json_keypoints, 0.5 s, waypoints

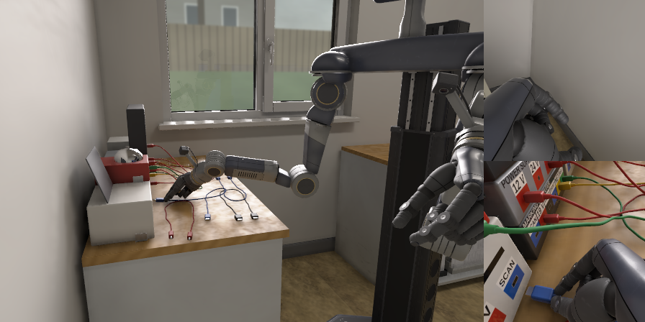R 452 -602 773, 67 -28 -69, -44 -89 -7, 0, tips 15 38 125, 17 54 126, 6 43 70, -10 41 62, -22 40 56. L 526 265 995, 56 -47 -68, -65 -76 -1, 18, tips 15 -24 124, 15 -71 125, 6 -43 74, -10 -40 66, -21 -39 60. Base. Camera 934 437 1175, -60 -76 -23, -79 62 0
{"right": {"points": [371.9, -568.6, 856.5, 456.2, -592.7, 773.9, 447.3, -610.6, 772.5], "thumb": [15.5, 38.2, 124.6], "index": [16.8, 53.5, 126.1], "middle": [6.4, 43.2, 70.0], "ring": [-9.7, 40.9, 62.4], "little": [-21.7, 39.8, 56.2]}, "left": {"points": [459.1, 321.7, 1077.4, 513.8, 250.9, 995.2, 538.6, 280.1, 995.4], "thumb": [15.1, -23.6, 124.0], "index": [14.9, -70.6, 125.2], "middle": [6.4, -43.4, 74.2], "ring": [-9.6, -40.1, 65.9], "little": [-21.0, -39.4, 59.8]}, "base": [0.0, 0.0, 0.000]}

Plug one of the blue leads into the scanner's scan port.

{"right": {"points": [373.1, -567.4, 859.6, 461.8, -583.4, 777.8, 443.7, -620.2, 775.7], "thumb": [14.8, 23.0, 124.5], "index": [14.3, 76.7, 124.0], "middle": [6.4, 43.3, 73.7], "ring": [-9.8, 40.2, 65.0], "little": [-20.9, 38.8, 59.9]}, "left": {"points": [459.2, 321.5, 1077.5, 513.7, 250.6, 995.3, 538.7, 280.0, 995.5], "thumb": [15.0, -23.6, 124.0], "index": [14.8, -70.9, 124.9], "middle": [6.4, -43.5, 74.5], "ring": [-9.7, -40.4, 65.2], "little": [-20.8, -39.4, 60.0]}, "base": [0.1, 0.0, 0.000]}
